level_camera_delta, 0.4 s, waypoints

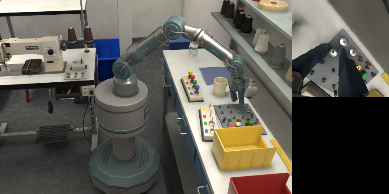R 535 977 1390, 25 97 -2, 56 -16 -81, 34. Camera 1025, 0 56 83, 100 0 0

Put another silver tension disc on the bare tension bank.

R500523500
